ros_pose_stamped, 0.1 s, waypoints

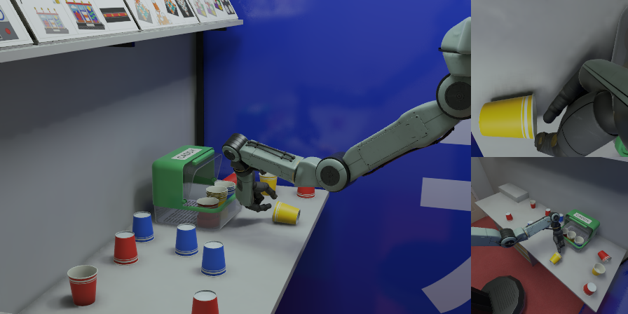R 695 -192 75, -36 -83 -43, 41 27 -87, 6, tips 19 38 148, 21 75 150, 8 52 90, -13 48 79. Base. Camera -158 1530 742, 48 -84 -26, -87 -50 1
pose: {position: {x: 0.6947, y: -0.1918, z: 0.0754}, orientation: {x: -0.284, y: -0.796, z: 0.534, w: 0.035}}
gripper: {position: 0.0060}
thumb: {thumb_x: 0.0195, thumb_y: 0.0383, thumb_z: 0.1484}
index: {index_x: 0.0210, index_y: 0.0746, index_z: 0.1497}
middle: {middle_x: 0.0079, middle_y: 0.0521, middle_z: 0.0895}
ring: {ring_x: -0.0134, ring_y: 0.0484, ring_z: 0.0793}
base: {forward: 0.0000, left: 0.0000, turn_left: 0.000}

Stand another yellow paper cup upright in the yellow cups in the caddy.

pose: {position: {x: 0.6752, y: -0.2051, z: 0.0702}, orientation: {x: -0.284, y: -0.795, z: 0.535, w: 0.035}}
gripper: {position: 0.0000}
thumb: {thumb_x: 0.0195, thumb_y: 0.0421, thumb_z: 0.1484}
index: {index_x: 0.0210, index_y: 0.0705, index_z: 0.1497}
middle: {middle_x: 0.0083, middle_y: 0.0521, middle_z: 0.0895}
ring: {ring_x: -0.0130, ring_y: 0.0482, ring_z: 0.0794}
